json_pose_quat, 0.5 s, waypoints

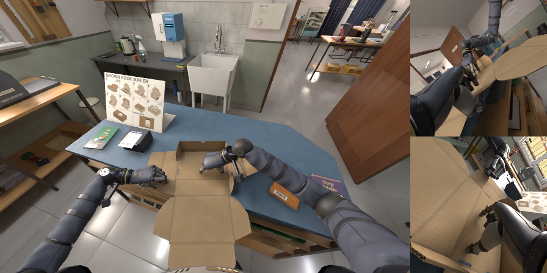R 454 -28 16, 15 1 -99, -1 100 1, 58, tips 13 -5 124, 14 94 125, 6 43 72, -10 41 64, -21 39 58. L 391 176 17, 5 -64 -77, -7 77 -64, 11, tips 17 -28 107, 18 -65 107, 6 -43 75, -10 -41 66, -22 -39 60. Base. Head 0 46. Camera 127 0 589, 70 0 -72, 0 -100 0
{"right": {"position": [0.454, -0.028, 0.016], "rotation": [0.076, -0.003, 0.997, 0.005], "gripper": 0.058, "thumb": [0.013, -0.005, 0.124], "index": [0.014, 0.094, 0.125], "middle": [0.006, 0.043, 0.072], "ring": [-0.010, 0.041, 0.064], "little": [-0.021, 0.039, 0.058]}, "left": {"position": [0.391, 0.176, 0.017], "rotation": [0.013, -0.040, 0.940, -0.339], "gripper": 0.011, "thumb": [0.017, -0.028, 0.107], "index": [0.018, -0.065, 0.107], "middle": [0.006, -0.043, 0.075], "ring": [-0.010, -0.041, 0.066], "little": [-0.022, -0.039, 0.060]}, "base": [0.000, 0.000, 0.000], "head": [-0.001, 0.800]}

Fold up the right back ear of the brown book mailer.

{"right": {"position": [0.455, -0.031, 0.000], "rotation": [0.070, -0.003, 0.998, -0.001], "gripper": 0.056, "thumb": [0.015, -0.002, 0.124], "index": [0.015, 0.094, 0.126], "middle": [0.006, 0.043, 0.073]}, "left": {"position": [0.398, 0.115, 0.059], "rotation": [0.004, -0.043, 0.984, -0.174], "gripper": 0.010, "thumb": [0.017, -0.029, 0.106], "little": [-0.021, -0.039, 0.060]}}
